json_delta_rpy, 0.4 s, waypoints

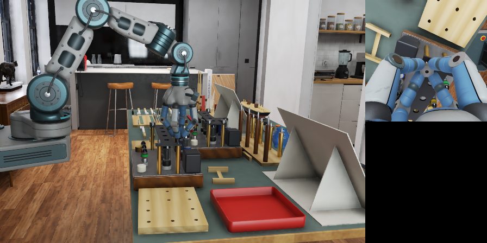R 467 -274 199, 0 0 -100, -69 73 0, 16, tips 0 -16 156, 18 0 156, 0 19 156, -17 0 157. Base. Camera -113 -1197 470, 53 82 -21, 84 -54 2

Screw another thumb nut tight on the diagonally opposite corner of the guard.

{"arm": {"position": {"x": 0.7, "y": 1.9, "z": -2.7}, "grip": 0.01, "thumb": {"thumb_x": 0.0, "thumb_y": 20.1, "thumb_z": -12.0}, "index": {"index_x": -31.0, "index_y": 1.0, "index_z": -20.9}, "middle": {"middle_x": 0.0, "middle_y": -32.8, "middle_z": -22.8}, "ring": {"ring_x": 32.0, "ring_y": 1.0, "ring_z": -22.0}}}
